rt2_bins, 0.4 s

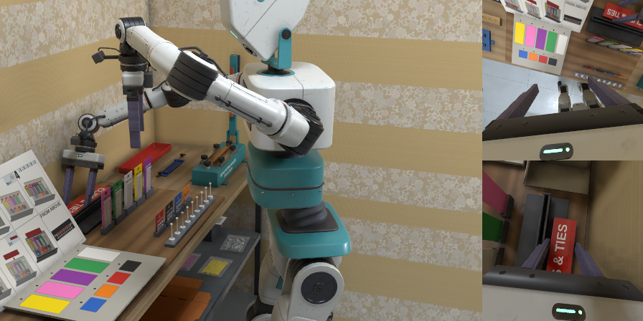R 662 -242 838, 17 38 -91, 92 -40 0, 65. L 431 90 1168, 0 0 -100, 0 -100 0, 128. Base. Camera 313 1541 1623, -9 -93 -34, -100 10 1

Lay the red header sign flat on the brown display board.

0 128 128 128 128 128 128 150 128 128 128 128 128 128 0 128 128 128
